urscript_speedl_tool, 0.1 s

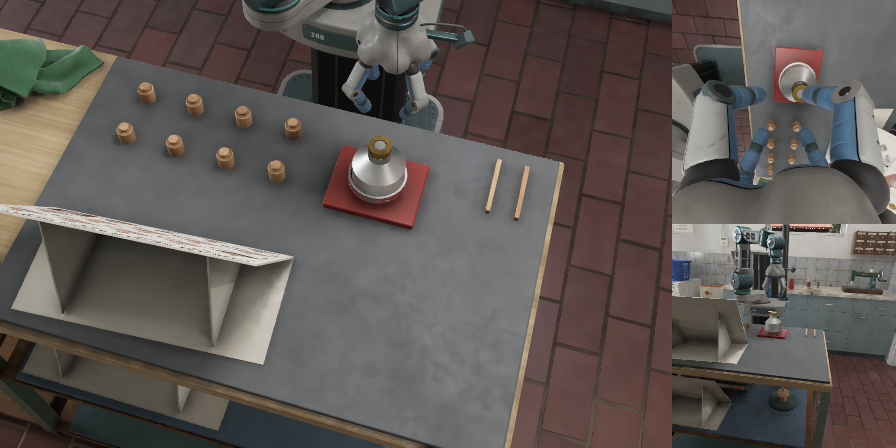R 85 999 807, 0 100 0, -84 0 -54, 70, tips 0 -44 157, 45 0 158, 0 44 157, -45 0 157. Base. Camera 1238, 0 87 50, 100 0 0

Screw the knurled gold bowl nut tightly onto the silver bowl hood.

speedl(in_tool([-0.019, -0.020, -0.023, 0.00, 0.00, 0.00]), a=5)
rq_move(144)
set_thumb([0.000, 0.000, 0.000])
set_index([0.000, 0.000, 0.000])
set_middle([0.000, 0.000, 0.000])
set_ring([0.000, 0.000, 0.000])
set_base([0.000, 0.000, 0.00])
